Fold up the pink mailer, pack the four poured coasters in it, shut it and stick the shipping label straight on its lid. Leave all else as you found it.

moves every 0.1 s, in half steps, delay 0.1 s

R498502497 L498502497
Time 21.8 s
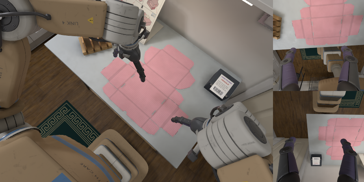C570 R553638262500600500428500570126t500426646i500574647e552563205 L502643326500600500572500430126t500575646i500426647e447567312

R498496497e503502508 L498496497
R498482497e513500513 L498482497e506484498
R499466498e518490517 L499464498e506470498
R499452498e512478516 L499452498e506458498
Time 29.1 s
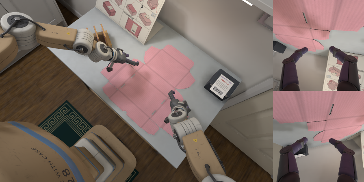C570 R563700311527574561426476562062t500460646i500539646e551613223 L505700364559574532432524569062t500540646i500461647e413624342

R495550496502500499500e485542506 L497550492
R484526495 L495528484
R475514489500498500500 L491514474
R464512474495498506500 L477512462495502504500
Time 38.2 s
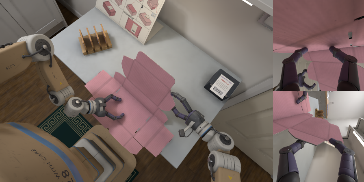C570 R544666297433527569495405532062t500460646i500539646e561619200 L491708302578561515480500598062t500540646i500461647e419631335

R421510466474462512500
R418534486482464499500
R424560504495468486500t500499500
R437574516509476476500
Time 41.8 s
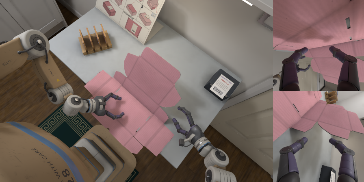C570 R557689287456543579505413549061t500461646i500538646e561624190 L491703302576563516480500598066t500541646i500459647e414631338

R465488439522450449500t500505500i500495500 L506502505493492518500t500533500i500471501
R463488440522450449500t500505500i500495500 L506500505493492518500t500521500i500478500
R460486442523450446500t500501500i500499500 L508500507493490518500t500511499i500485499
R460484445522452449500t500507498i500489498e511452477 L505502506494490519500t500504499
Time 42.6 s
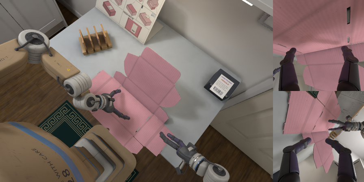C570 R540686263448559562423436496036t500473645i500525645e565608176 L495703305556581517467504594126t500575646i500426647e419631336

R427520452528464437500e494504448 L508502507494490519500
R427522452528466440500e492508452 L506502505494490519500
R423522450529466439500e489518454 L508502507493490520500
R422522451529466439500 L508502507493490520500
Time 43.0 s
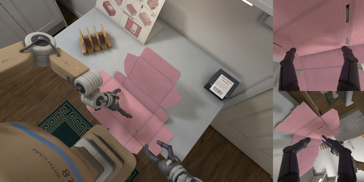C570 R525690253460566563409478466043t500469646i500529647e563610165 L496703307543589516459503591126t500575646i500426647e427629332

R418522459528466437500 L508502507494492519500
R417522474527468438500e486554491 L508502507495492516500
R412526502523470436500 L508502507493490518500e537476480
R410530529520472433500 L508502507494490519500e540466480
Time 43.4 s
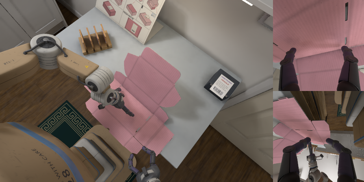C570 R508695248476569569421527445043t500469646i500529647e561622164 L498704308530594514453502588126t500575646i500426647e435626328

R415538543516476441500 L509502508494490519500e542464476
R422550542511482455500 L506504508493492518500e538466477
R436562542507490472500 L502512503495494511500
R454566541 L500522500
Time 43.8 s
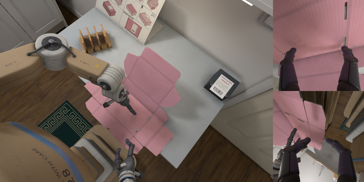C570 R493704257488569572442554439043t500469646i500530647e550646177 L499705309518598511448500585126t500575646i500426647e442620324

R484548542 L497530500
R511518542 L498528501
R524502539 L497518500
R523496535
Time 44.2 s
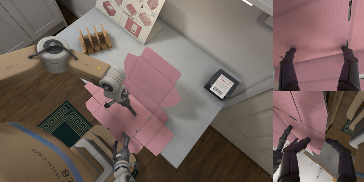C570 R494710266489568572442555440043t500469646i500530647e548648185 L500708310518598511447501585126t500576645i500425646e441622323

R513474525
R503448515 Lt500498501i500502501
R505438516
R511440525
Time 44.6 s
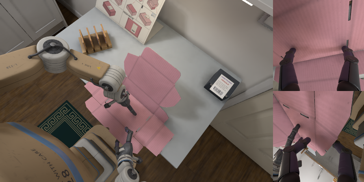C570 R496700270489568572443555439050t500469646i500536648e552643188 L500708310519598510447501585126t500576646i500425646e441622323

R522446536i500494499
R532458544i500490499e529436543 Li500503501
R539474550i500486498e522442541 Lt500497501
R543490552i500484498
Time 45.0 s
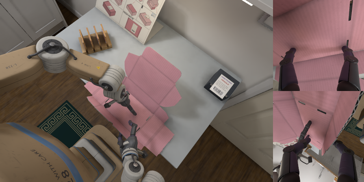C570 R501693277489568572443555439054t500469646i500540647e557632195 L500708310519598510447501585126t500576645i500425646e441622323

R540504548i500482498 L496516498t500496502
R533512538i500482498 Li500503502
R521508525i500481497 Lt500496502
R507502510i500483497 Lt500495502
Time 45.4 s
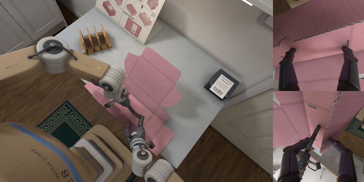C570 R508694285489568572442554439043t500469646i500529646e558629197 L500708310519598511447501585126t500576646i500425646e442622323

R488496487i500488497 Li500504502
R471490467 Lt500495502
R462496458i500496500
R459506458i500500501 Lt500495502
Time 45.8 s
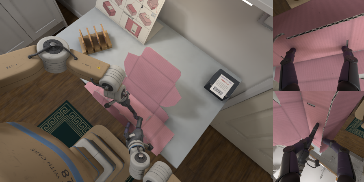C570 R503692279489568572442555439033t500469646i500519644e557631195 L500708310518598511447501585126t500576646i500425647e442622323

R462516461i500504502
R467516465i500506502
R481490467i500507501 Lt500494502i500505501
R502458472501500502500i500507501e520464490 L496516498
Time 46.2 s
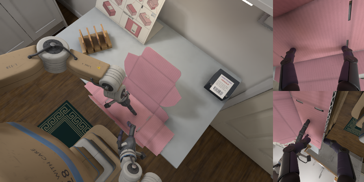C570 R497692271489568572442555439039t500469646i500525646e555636191 L500708310518598511447501585126t500576646i500425646e442622323

R531444478500506510500i500506501e537428486
R555450484498512521500e538418464
R566466492496524538500i500502500 Lt500493503i500506503
R565480494496534552500
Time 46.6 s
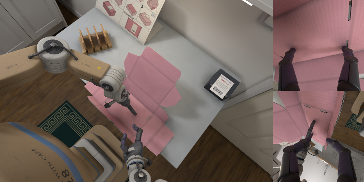C570 R506683269486567573430545445043t500469646i500529647e562623183 L500708310518598511447500585126t500575646i500425646e442622323

R569484496498538561500 Li500507503
R569484496497538564500
R570486501496538562500
R568492505498540561500 Li500507503
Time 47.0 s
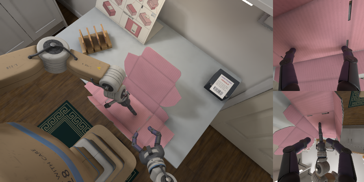C570 R523679269477560577404501471044t500469646i500530647e563617169 L500708310518598511447500585126t500576646i500425646e442622323

R562508517497540564500
R553528528496540562500 Lt500492503i500508503
R547540537496540562500
R547546540498540561500
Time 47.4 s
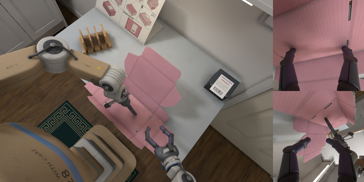C570 R535684275475551583410456500044t500469646i500530647e562621168 L500708310518598511447500585126t500575646i500425646e442622323

R547548537498540561500e492538530
R552550537498540561500
R554552537497538560500 Li500509503
R552550534497538557500 Lt500491503
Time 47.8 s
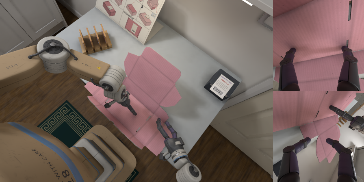C570 R545693282477543588437425520044t500469646i500530647e559630175 L500708310518598511447500585126t500575646i500425646e442622323

R531532522497526537500
hold
hold
Li500510504
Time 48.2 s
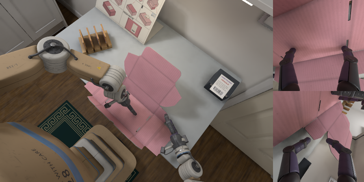C570 R549697285480540589452416527044t500469646i500530647e557634177 L500708310518598511447500585126t500575646i500425646e442622323

R498504501t500495500i500506500 Lt500491503
R499510508t500491500i500509500
R494516519 Lt500490503i500511504
R477512529
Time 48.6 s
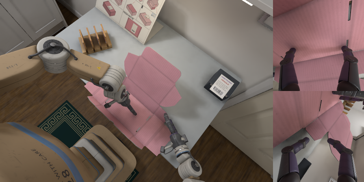C570 R549699287480540589452417527058t500462646i500536647e557636180 L500708310518598511447500585126t500575646i500425646e442622323

R458504531500498500500
R447488509497494502500
R445476486493486508500i500501500 Li500512504
R440468482487474512500
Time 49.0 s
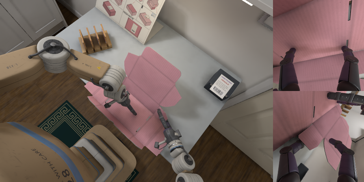C570 R539696289476542588453416527061t500460646i500538647e557635181 L500708310518598511447500585126t500575646i500425646e442622323

R436466495481464519500
R436472517479464518500 Lt500489504
R437484536479468515500e503470582 Li500512504
R445498553485478511500t500502499
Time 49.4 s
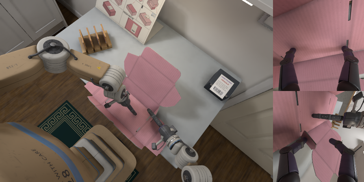C570 R526691291451548573457414528063t500459646i500539647e559629191 L500708310518598511447501585126t500575646i500425646e441622323

R461510561494488505500 Li500513504
R478520558t500502500
R492522550 Lt500488504
R497516530500500500500
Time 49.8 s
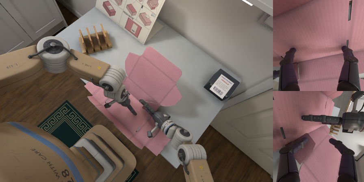C570 R521694303446549568457414528061t500461646i500539647e554631205 L500708310518598511447500585126t500575646i500425646e442622323

R501506504
R508490464 Li500514505
R520476429
R541480418
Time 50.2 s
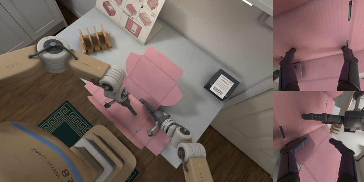C570 R523692297446549569457414528060t500462646i500539647e557629199 L500708310518598511447500585126t500575646i500425646e442622323

R558494423t500499500 Li500515505
R550508423 Lt500487505
R526514417
R492514402e509484421 Li500515505
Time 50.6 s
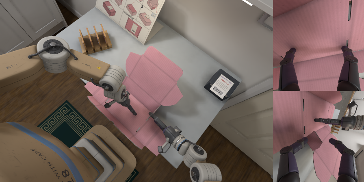C570 R532693280446549569457414528061t500461646i500539647e561626184 L500708310518598511447500585126t500575646i500425646e442622323

R460512391 Lt500487504
R444514387 Li500516505
R440516395
R438524419
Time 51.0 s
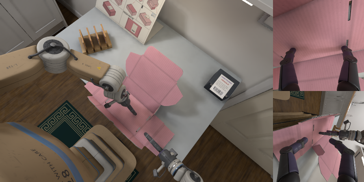C570 R521696255447549569457414528061t500461646i500539647e560624165 L500708310518598511447500585126t500575646i500425646e442622323

R438530449
R445522493 L496516498
R458506531 Li500516505
R485490553 Li500517505
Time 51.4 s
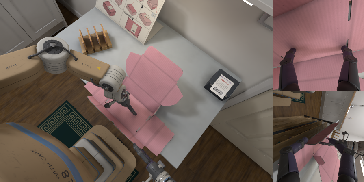C570 R512699254446549569457414528061t500461646i500539647e558628164 L500708310518598511447500585126t500575646i500425646e442622323

R511478559e512494543
R516472565e514488549
R505470571
R483478572 Lt500487504i500517505
